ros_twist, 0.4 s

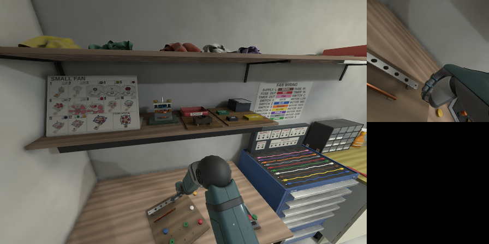R 604 169 94, 1 -2 -100, 95 30 0, 0, tips 16 42 121, 21 53 123, 5 57 124. Base. Camera 33 169 872, 92 -4 -39, -4 -100 0

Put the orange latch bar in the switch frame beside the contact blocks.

twist: {linear: {x: -0.131, y: 0.164, z: -0.018}, angular: {x: -0.01, y: 0.00, z: 0.37}}
gripper: {position: 0.016}
thumb: {thumb_x: -0.003, thumb_y: -0.024, thumb_z: 0.010}
index: {index_x: 0.001, index_y: 0.018, index_z: 0.007}
middle: {middle_x: 0.000, middle_y: 0.010, middle_z: 0.004}
cmd_vel: {linear: {x: 0.000, y: 0.000}, angular: {z: 0.000}}
